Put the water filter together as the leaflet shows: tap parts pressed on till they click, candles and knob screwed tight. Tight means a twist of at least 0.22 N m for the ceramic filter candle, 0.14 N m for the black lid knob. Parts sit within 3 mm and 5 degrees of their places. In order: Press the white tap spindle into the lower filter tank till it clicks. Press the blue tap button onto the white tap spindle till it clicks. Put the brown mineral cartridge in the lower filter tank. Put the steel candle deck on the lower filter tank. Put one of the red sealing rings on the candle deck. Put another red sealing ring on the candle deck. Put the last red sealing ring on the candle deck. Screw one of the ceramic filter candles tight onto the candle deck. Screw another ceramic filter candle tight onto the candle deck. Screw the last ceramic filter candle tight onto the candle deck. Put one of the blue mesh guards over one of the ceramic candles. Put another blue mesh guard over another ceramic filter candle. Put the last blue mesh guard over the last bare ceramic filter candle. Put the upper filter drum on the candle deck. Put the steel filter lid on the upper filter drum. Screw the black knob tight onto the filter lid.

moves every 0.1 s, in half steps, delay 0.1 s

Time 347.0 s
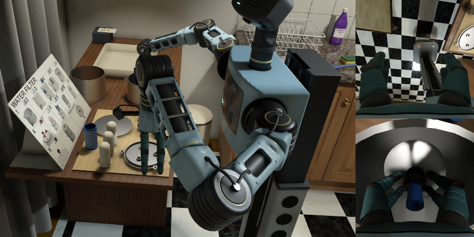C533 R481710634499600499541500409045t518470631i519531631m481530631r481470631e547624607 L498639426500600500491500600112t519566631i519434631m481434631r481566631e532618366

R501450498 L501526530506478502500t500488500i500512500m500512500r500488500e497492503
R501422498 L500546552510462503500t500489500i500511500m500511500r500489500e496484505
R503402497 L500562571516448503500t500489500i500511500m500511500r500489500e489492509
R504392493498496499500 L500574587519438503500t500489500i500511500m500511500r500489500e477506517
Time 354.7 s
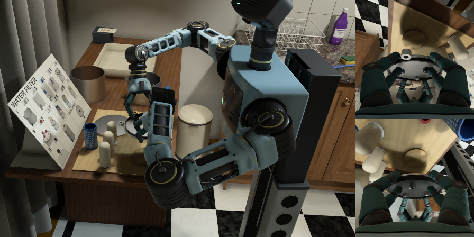C533 R486679532514589456595500530057t518464631i519537631m481536631r481464631e538624605 L495680502486589544405500470057t519537631i519463631m481464631r481536631e510643403

Rt499503500 B499494498
Rt499503501 Lt499497500 B499492498
B499492498
Ri500496500 Li500506499 B499491497
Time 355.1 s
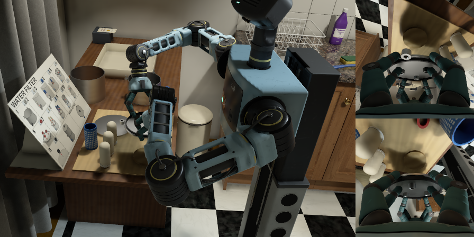C533 R486679535513589456596500529057t518463631i519537631m481536631r481464631e539624607 L495680505486589544405500470057t519536632i519463631m481464631r481536631e510643406

B498490497
B498489497
Ri500495500 B498490497
Rt499504500i500495501 B499490497
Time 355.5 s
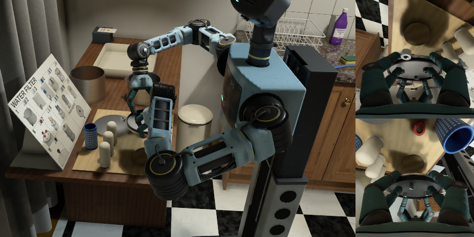C533 R487679540513589455596500528057t518463632i519537631m481536631r481464631e540624612 L496680510486589544404500471057t519536631i519463631m481464631r481536631e510643410

B499490498
Lt499497499 B499491498
Ri500495500 Li500506500 B498492498
Rt500504499 B499493498
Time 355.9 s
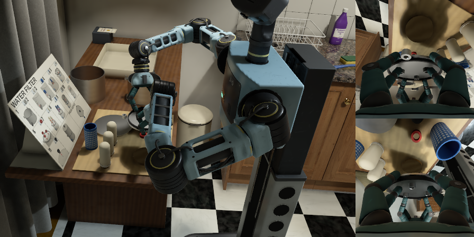C533 R487680545513589455596500528057t518464632i519536632m481536631r481464631e541624616 L496680515487589544404500471057t519536631i519463631m481464631r481536631e509643415

Ri500495499 B499494498
B499496499
Rt499503500 Li500507500
Lt500497500 B500499500
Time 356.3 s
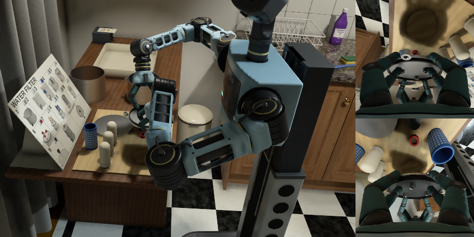C533 R488680548513589455596500527056t519464631i519537632m481536631r481464631e542624619 L497680518487589544404500472057t518536631i519463631m481464631r481536631e509643418

B500499499
B500497499
Lt499497501 B500496499
Ri500495499 B499494499
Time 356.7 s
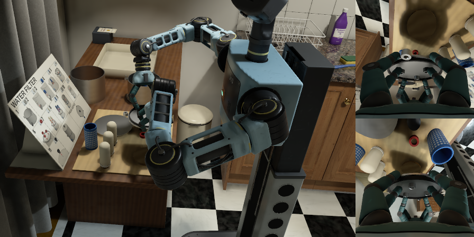C533 R488679549512589455596500527056t519464631i519536631m481536631r481464631e542624620 L497680518487589545404500472057t519536631i519464631m481464631r481536631e509643419

B499493498
Lt499496500 B499492498
B499491497
B498490497
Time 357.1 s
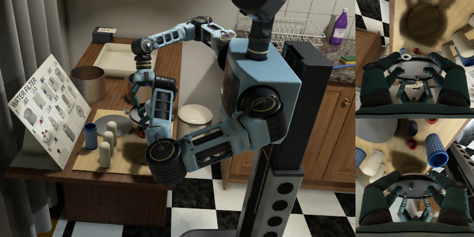C533 R489679552512589455596500527056t519464631i519536631m481536631r481464631e543624623 L497680522487589544404500472057t519537632i519464631m481464631r481536631e509643422

B498490497
B498490497
B498490497
Lt500496499 B499490498
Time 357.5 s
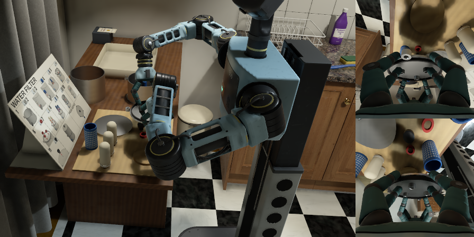C533 R490679558512589455597500526056t519464631i519536631m481536631r481464631e545624628 L498680527488589545404500473056t518536631i519464631m481464631r481536631e509643427

Ri500496500 B499491498
B499492498
Li500507499 B499493498
B499494498
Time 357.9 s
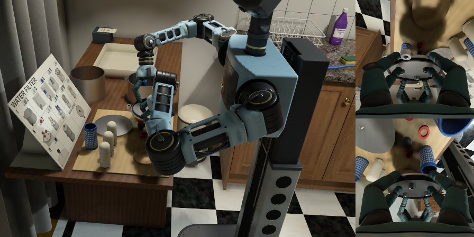C533 R490680562512589455597500525056t519464631i519536631m481536631r481464631e546624632 L498680531488589545403500474056t519536631i519464631m481464631r481536631e509643431

B499496499
hold
Lt499497500
B500499499
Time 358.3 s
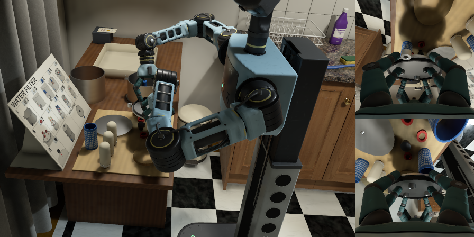C533 R491679564511589455597500525056t519464631i519536631m481536631r481464631e546624634 L499680534488589545403500474056t519536631i519464631m481464631r481536631e509643433

B500497499
B499495499
Ri500495500 B499494498
B499493498
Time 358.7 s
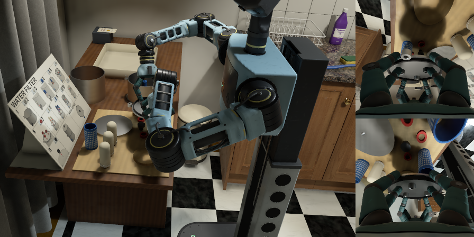C533 R491679565511589455597500525056t519464631i519536631m481536631r481464631e547624635 L499680534488589545403500475056t519536631i519464631m481464631r481536631e508643435

Ri500495501 B499491498
B498490498
B498490497
B498490497
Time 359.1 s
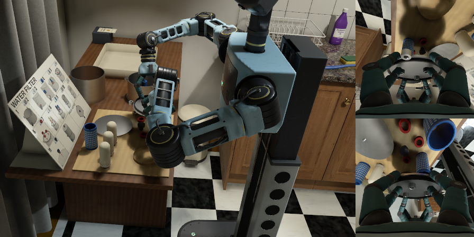C533 R492679569511589455597500524056t519464631i519536632m481536631r481464631e548624639 L499680539489589545403500475056t519536631i519464631m481464631r481536631e508643439

B499490497
B499490497
Ri500495499 B499490497
Lt499496501 B498491498
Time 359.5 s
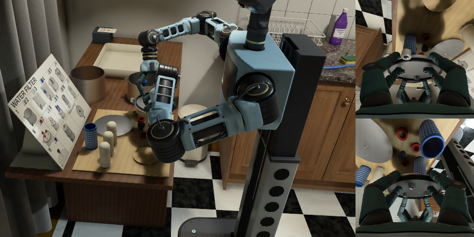C533 R493679575511589455597500523056t519464631i519536632m481536631r481464631e550624643 L500680544489589545403500476056t519536631i519464631m481464631r481536631e508643444

Li500507500 B498493498
B499494498
B500495498
B500496499
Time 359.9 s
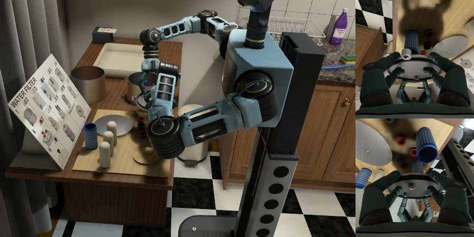C533 R494679579510589455597500523056t519464631i519536631m481536631r481464631e551624647 L501680548489589545403500477056t519536632i519464631m481464631r481536631e508643447

Lt499496499
Ri500496499
B499499500
Lt499497499 B499497499
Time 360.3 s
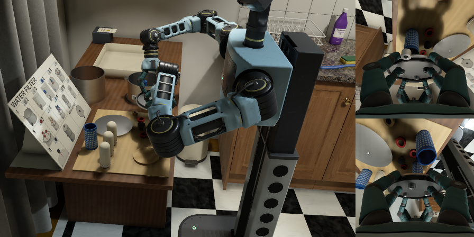C533 R494680580510589455597500522056t519464631i519536631m481536631r481464631e551624648 L501680549489589545403500477056t519536631i519464631m481464631r481536631e508643449

Rt498504499 B499495499
Li500507499 B499493498
B499492498
Rt499503500 B499491498
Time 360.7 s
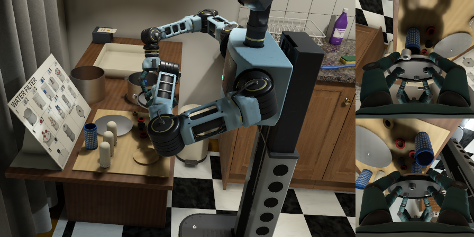C533 R494679581510589455598500522056t518464631i519536631m481536631r481464631e552624650 L501680550489589545403500477056t518536631i519464631m481464631r481536631e508643451

Ri500495500 B499491497
Rt500503500 B498490497
B498490497
B498490497
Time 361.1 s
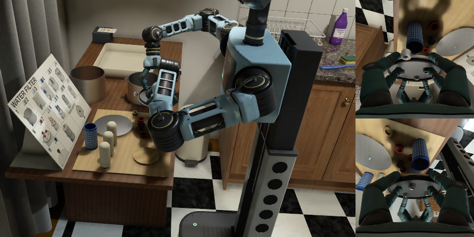C533 R495679586510589455598500521056t518464631i519536631m481536631r481464631e554624654 L502680555490589545402500478056t518536631i519464631m481464631r481536631e508643455

Rt500504500 B499490497
Lt499497501 B499490498
B499491498
Rt499503500 B499493498
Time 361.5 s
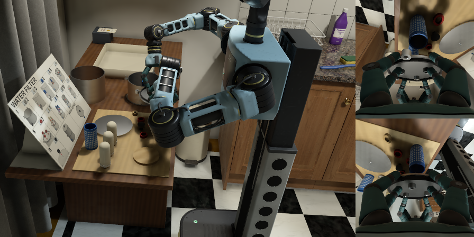C533 R497679592509589455598500520056t519464631i519536631m481536631r481464631e555624659 L503680561490589545402500479056t518536631i519464631m481464631r481536631e508643460

Rt499503500i500495500 Lt500496500 B499494498
Rt499503501 B499495499
B499496499
hold
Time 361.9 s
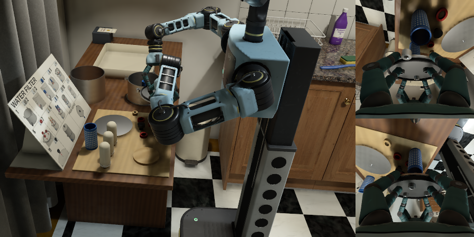C533 R497679595509589454598500520056t519464631i519536631m481536631r481464631e556624662 L504680564490589545402500479056t519536632i519464631m481464631r481536631e508643463

B500499499
Ri500496501 Lt499496499i500506500 B500497499
B499494499
B499492498
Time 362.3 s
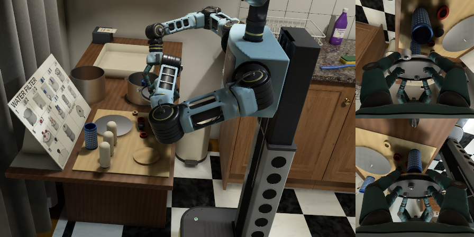C533 R498679596509589455598500520056t519464632i519536631m481536631r481464631e557624663 L504680565491589545402500479056t519536631i519464631m481464631r481536631e508643465

B499492498
Rt499503499 B499492498
Ri500495499 B499494498
Rt499503499 B499496499
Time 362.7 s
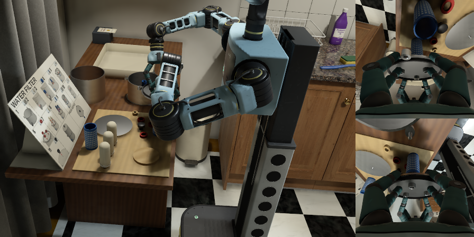C533 R498680600509589454598500519056t519464632i519536632m481536631r481464631e558624666 L505680569491589545402500480056t519536631i519464631m481464631r481536631e508643468

B499496499
Lt499497500 B500490498
B500480496
Ri500496499 Li500507500 B499469493
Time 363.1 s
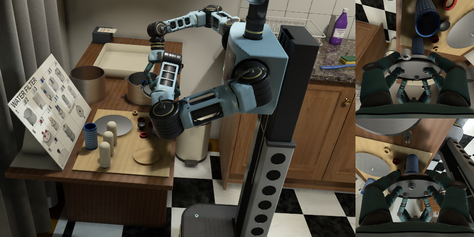C533 R499679602509589455598500519056t519464631i519536631m481536631r481464631e559624669 L505680571491589546402500480056t518536631i519464631m481464631r481536631e509643471

B498460491
B499453490
Rt499503500 B499447489
Lt500497500i500507499 B498443488
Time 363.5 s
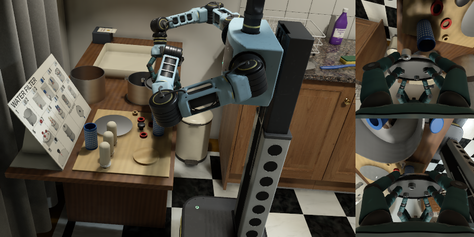C533 R502679621507589454599500516056t519464631i519536631m481536631r481464631e563624685 L507680590492589546401500483056t518536631i519464631m481464631r481536631e508643489

B498441487
B498440487
B498442487
Ri500496500 B498445488
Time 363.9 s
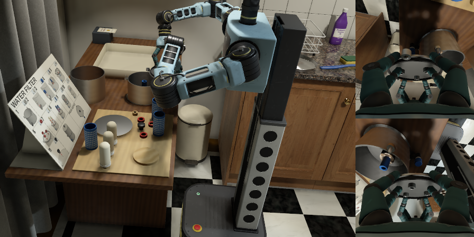C533 R506679649506589454599500513056t518464631i519536631m481536631r481464631e570624711 L510680618494589546401500487056t519536631i519464631m481464631r481536631e507643517

B498451490
B499457491
Lt499497501 B499466493
B499475495
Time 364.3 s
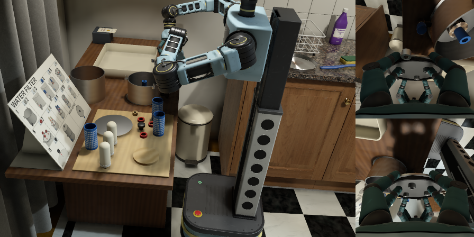C533 R510680671504588454600500510056t518464631i519536631m481536631r481464631e576624733 L514680640495589546401500489056t519536631i519464631m481464631r481536631e508643541

B499486497
Lt499497500
hold
Rt499503501i500496501
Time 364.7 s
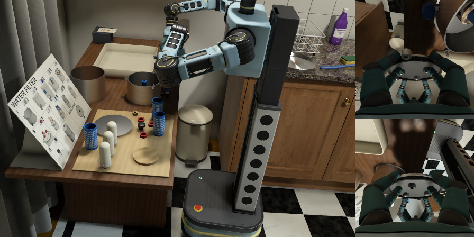C533 R513680681504588454600500508056t518464631i519536631m481536631r481464631e579624740 L516680650496589546400500491056t519536632i519464631m481464631r481536631e509643549

Lt499497499
hold
hold
hold
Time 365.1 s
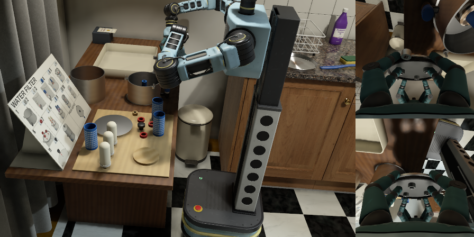C533 R513679681504589454600500508056t518464632i519536632m481536631r481464631e579624740 L515680649496589546400500491056t519536631i519464631m481464631r481536631e509643549

Rt499504499 Li500506500
Ri500496499
hold
hold
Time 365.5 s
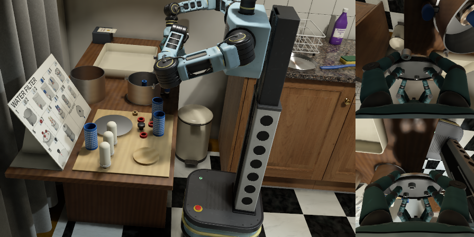C533 R513679681504589454600500508056t518464631i519536632m481536631r481464631e579624740 L515680649496589546400500491056t518536631i519464631m481464631r481536631e509643549

R487498476498496499500 L488498490502498501500
R467498459498492499500 L474498472502492501500
R444498437498486499500 L456498450503488500500
R427498422499482502500t500503500 L444498437503484500500
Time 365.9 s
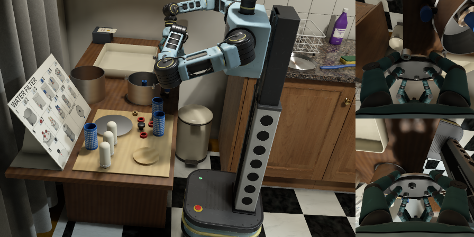C533 R511679679505588454600500510056t518464631i519536631m481536631r481464631e576625739 L514680648495589546401500489056t518536631i519464631m481464631r481536631e509643547

R419498413499480502500 L437498429503482500500
R416498410499480502500 L436498427502480501500t500497500i500506499
R417498409499480502500 L436498427502480501500
R417498409499480502500t499502500 L436498427502480501500
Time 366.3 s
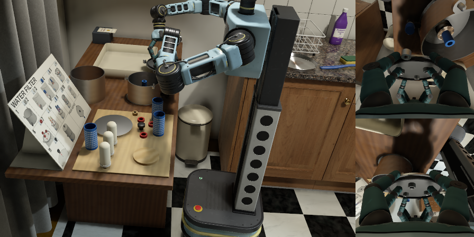C533 R497680668510588454598499520056t519464631i519536631m481536631r481464631e557630733 L504680636491588546402501480056t518536631i519464631m481464631r481536631e511643536

R417498409499480502500 L436498427502480501500
R420498412499480502500 L437498429502480501500t499496500
R433498422499482502500 L445498438502482501500
R446498436500486503500 L456496453499486502500
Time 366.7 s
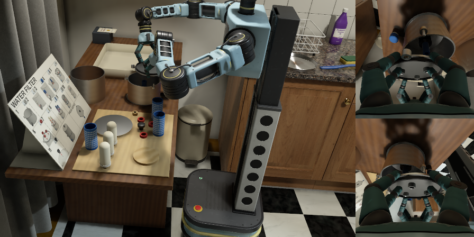C533 R483680655515588456595499531056t519464631i519536631m481536631r481464631e540632720 L493680624486588545405500469056t519536631i519464631m481464631r481536631e515641525

R470498459 L474496472
R488496477
R499496489
Rt499503500 L499496504502500501500i500505500
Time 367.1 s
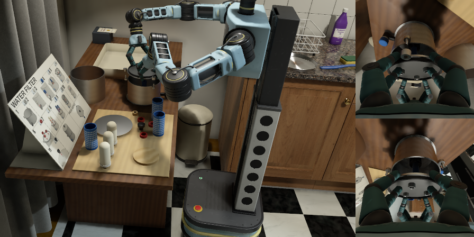C533 R475680647518589457593499537056t519464631i519536631m481536631r481464631e532632710 L487680618483589543407500463055t519536631i519464631m481464631r481536631e517640521

hold
L500498503
hold
Lt499497500
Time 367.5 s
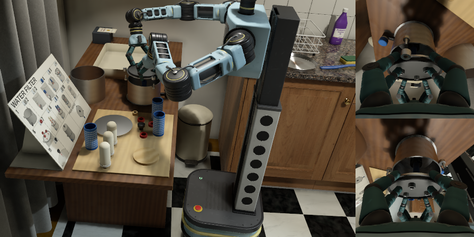C533 R475680647517589457593500536056t519464631i519536631m481536631r481464631e532632710 L487680618483589543407500463056t519536631i519464631m481464631r481536631e517640521

Rt499502500
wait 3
R507510498 L502508510
R507522504 L504520514
R508532506 L504530517
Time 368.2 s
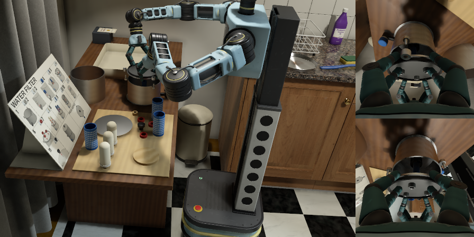C533 R475680647517589457593500536056t519464631i519536631m481536631r481464631e532632710 L487680618483589543407500463056t519536631i519464631m481464631r481536631e517641521

R508534506 L504532517t499498500
R507532504 L504532514
R507530498 L502530510
R507528495 L500528506i500505501e500506503
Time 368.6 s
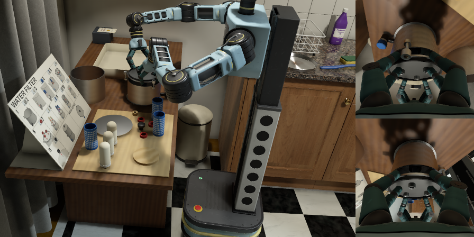C533 R476686649517589457593500536056t519464631i519536631m481536631r481464631e533634711 L487686620483589543407500463056t519536631i519464631m481464631r481536631e517643522

R505528494t499503499 L502526504
R505520494
L500508506t499497499i500505500
hold
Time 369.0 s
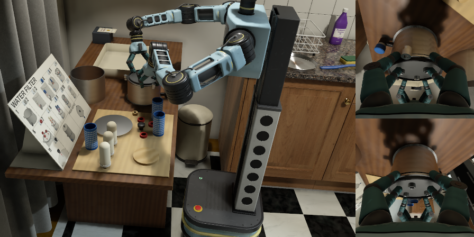C533 R476690649517589457593500536056t518464631i519536631m481536631r481464631e533636711 L488690620483589543407500463056t518536631i519464632m481464631r481536631e517644522

Li500505499
Rt499503500 Lt500497500
hold
R504498498 L502500501
R500498503t499503500 L504500495
R499498507t500503501 L505500491
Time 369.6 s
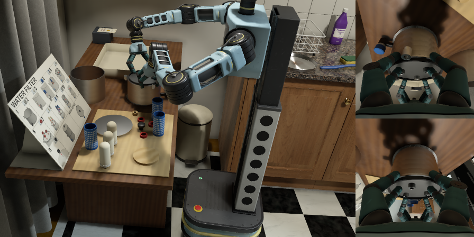C533 R476691649517589457593500536056t518464630i519536631m481536631r481464631e533636710 L488691620483589543407500463056t519537631i519464631m481464631r481536631e517644522

R498498512i500497500 L508498488t500497501
R498486512 L508484488i500502500
R499464510t500499500i500502500 L508462491t500501500i500498500
R510440516502500501500i500503500 L501440480493510502500t500488500i500511500m500512500r500488500
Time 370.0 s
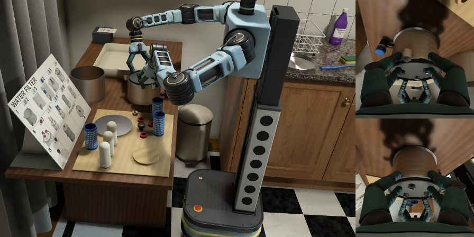C533 R475691650517588457593500537051t518466631i519533631m481536631r481464631e534636711 L488691619483588543407500463050t518534631i519468631m481464631r481536631e518644521

R530424533507500504500t501498499 L494426458481528507500
R550418555515500507500e539454559 L488434424465554510500t500489500m500512500r500488500
R571422581523500509500t500499500e556448573 L482458391450582513500m500506500r500494500
R586432596528500510500 L478488368443600509500i500501500m500502500r500498500
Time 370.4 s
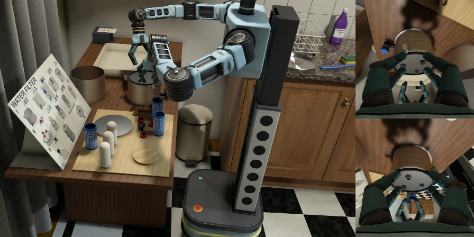C533 R478680655515590460593501537054t519465631i519535631m481536631r481464631e537631716 L487680612485591538403494475029t518523631i519477631m481474632r481526631e518638518

R595442607531500510500 L475512356439610504500t500495498i500507498m500507498r500493498
R599448612533500510500 L476538367446604499500t500499500i500501500m500503500r500497500
R602452615535498511500 L481562389455586494500t500501500m500502500r500498500
R599454612533498510500 L489578423470560493500i500497501
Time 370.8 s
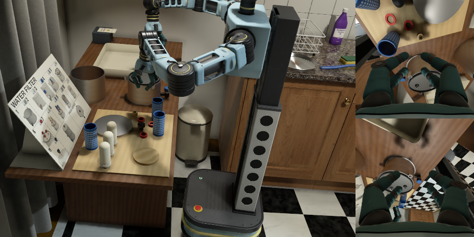C533 R493669672508597475593502536055t518464631i519536631m481536631r481464631e551624730 L483681590495599513407491535021t518519630i519482630m481480631r481521631e519631514

R595458607532498509500 L495578456483534496500
R583464594528500508500 L500562482
R566472574523500507500
R544480550516500503500 L503514497
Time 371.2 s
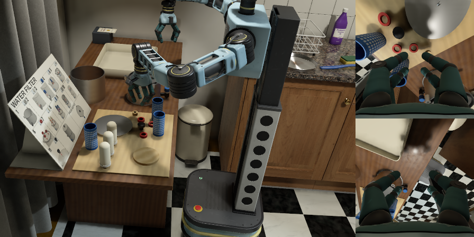C533 R508663690501600493593502537055t518464631i519536631m481536631r481464631e569620738 L481693580500600501419500559026t518521631i519479631m481479631r481521631e520634514

R525490526
hold
hold
hold
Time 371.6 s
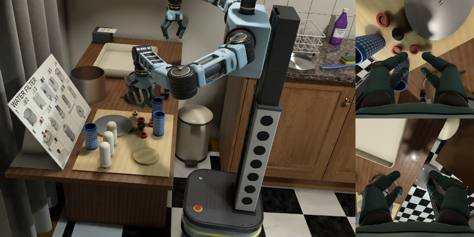C533 R514660697500600499593501537055t518464631i519536631m481536631r481464631e576619740 L482695580500600500419500559026t518521631i519479631m481479631r481521631e520635514

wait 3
R503500500
hold
R504500501
hold
